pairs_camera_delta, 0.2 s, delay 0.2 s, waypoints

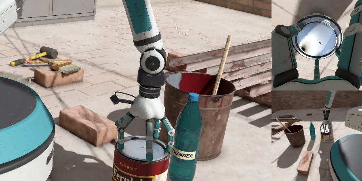R 23 151 1312, -10 93 34, 91 -5 41, 127, tips 0 -70 147, 112 -36 130, 41 60 147, -42 59 147, -112 -36 130. Camera 792, 10 -93 -34

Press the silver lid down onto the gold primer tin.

position x=+2 y=-12 z=-4 rotation rx=-0.2 ry=-0.2 rz=-0.4 grip=-1 thumb thumb_x=+0 thumb_y=-1 thumb_z=+1 index index_x=+1 index_y=+0 index_z=-1 middle middle_x=+0 middle_y=-2 middle_z=+0 ring ring_x=+1 ring_y=-1 ring_z=+0 little little_x=-1 little_y=+0 little_z=-1
